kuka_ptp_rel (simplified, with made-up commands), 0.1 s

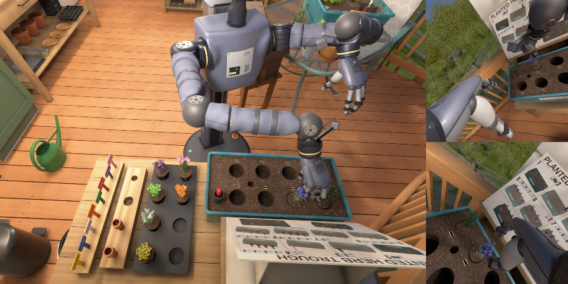R joints 97 16 -88 72 64 -74 57, 679 -28 1055, 0 -1 -100, 100 5 0, 52, tips 15 14 125, 24 80 126, 7 80 126, -10 40 66, -21 40 59. L joints 111 48 -75 116 82 -97 66, 484 169 1191, 0 0 -100, -100 0 0, 96, tips 15 12 123, 21 -106 124, 4 -106 125, -13 -107 122, -28 -104 102. Torso joints 679. Base. Camera 811 -447 1699, -51 26 -82, 40 92 4

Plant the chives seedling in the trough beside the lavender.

R: PTP_REL {A1 0.24, A2 -0.07, A3 0.23, A4 -0.23, A5 0.20, A6 -0.25, A7 -0.29}
R: GRIP(51.8)
